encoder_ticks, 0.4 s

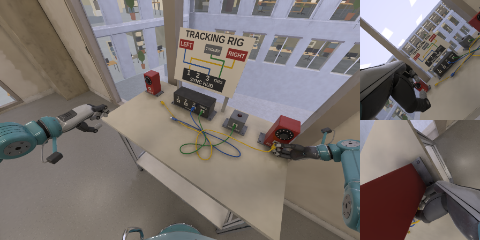R joints 30 39 20 42 73 -100 71, 453 -452 51, 35 94 -2, 1 -3 -100, 9, tips 15 33 124, 23 57 124, 6 58 125. L joints -11 76 5 126 63 -17 3, 466 292 218, 52 -24 -82, -66 50 -57, 16, tips 17 -25 107, 17 -68 108, 6 -43 74. Torso joints 363. Base. Head 0 46. Camera 129 1 570, 70 0 -72, 0 -100 0
2388,2497,2276,2527,2874,905,2854,9,15,33,124,23,57,124,6,58,125,1920,2912,2101,3482,2766,1854,2085,16,17,-25,107,17,-68,108,6,-43,74,363,0,0,2048,2049,2571

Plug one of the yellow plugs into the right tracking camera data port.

2410,2502,2265,2494,2869,908,2828,0,16,48,120,22,51,122,6,51,122,1935,2910,2088,3481,2763,1849,2088,16,17,-25,107,17,-68,107,6,-44,74,363,0,0,2048,2049,2571
